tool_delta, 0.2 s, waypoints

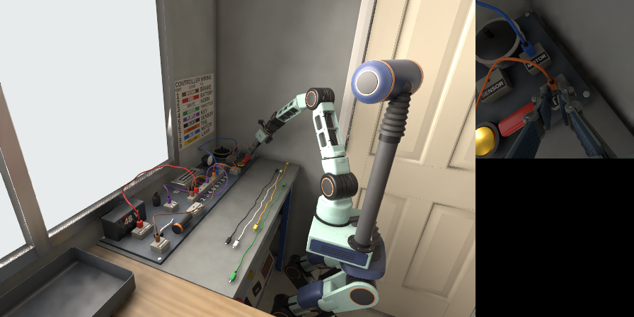R 104 611 1518, -44 81 40, 68 1 74, 12. Base. Camera 678, 1 40 91, 100 -3 0

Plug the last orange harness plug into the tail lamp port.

R501500498500497500510 B499500500
